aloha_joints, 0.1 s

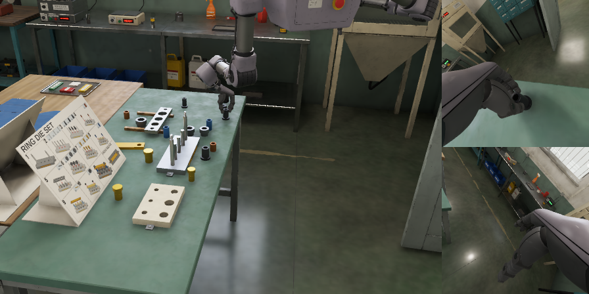R joints -13 69 127 43 -62 40, 449 -425 376, 0 0 -100, 100 0 0, 96, tips 15 -12 123, 26 105 124, 5 106 125, -16 106 122, -40 102 103. L joints 5 -4 80 32 -77 -80, 413 136 47, 0 0 -100, -26 97 0, 21, tips 15 -27 125, 22 -64 126, 5 -63 126, -11 -40 66, -27 -38 59. Torso joints 673. Base. Camera -1314 820 869, 82 -31 -48, -35 -94 2
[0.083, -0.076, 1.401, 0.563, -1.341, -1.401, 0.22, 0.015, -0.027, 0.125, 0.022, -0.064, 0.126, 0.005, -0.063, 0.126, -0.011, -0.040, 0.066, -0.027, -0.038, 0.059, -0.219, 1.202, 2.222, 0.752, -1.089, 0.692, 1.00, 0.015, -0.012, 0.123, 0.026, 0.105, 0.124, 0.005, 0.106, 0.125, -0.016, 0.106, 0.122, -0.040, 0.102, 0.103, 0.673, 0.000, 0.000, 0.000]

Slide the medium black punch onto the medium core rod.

[0.083, -0.077, 1.400, 0.562, -1.341, -1.401, 0.06, 0.016, -0.033, 0.123, 0.022, -0.058, 0.124, 0.005, -0.061, 0.125, -0.012, -0.040, 0.066, -0.027, -0.038, 0.058, -0.220, 1.203, 2.223, 0.752, -1.089, 0.692, 1.00, 0.015, -0.012, 0.123, 0.026, 0.105, 0.124, 0.005, 0.106, 0.125, -0.016, 0.106, 0.122, -0.040, 0.102, 0.103, 0.673, 0.000, 0.000, 0.000]
